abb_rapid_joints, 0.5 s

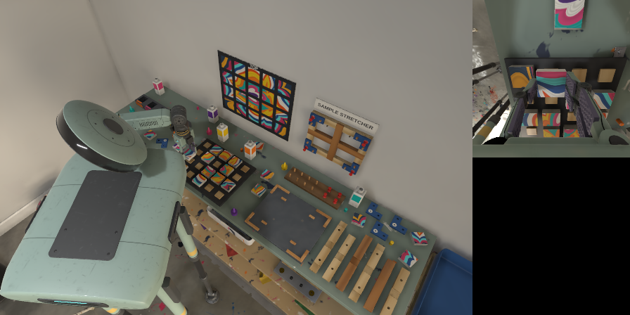R joints -59 108 73 133 65 90 -131, 541 -71 74, 0 0 -100, 81 -59 0, 49. Torso joints 608. Base. Camera -377 -422 1162, 63 8 -77, 7 -100 -4
MoveAbsJ [-58.8,107.9,72.8,133.5,65.4,89.6,-131.2], vmax, fine, tool0;
g_MoveTo 49.1;
Set_torso [608.2];
Set_base [0.0,0.0,0.0];

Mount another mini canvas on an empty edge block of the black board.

MoveAbsJ [-58.1,105.5,75.1,134.7,68.7,89.5,-132.9], vmax, fine, tool0;
g_MoveTo 41.5;
Set_torso [607.0];
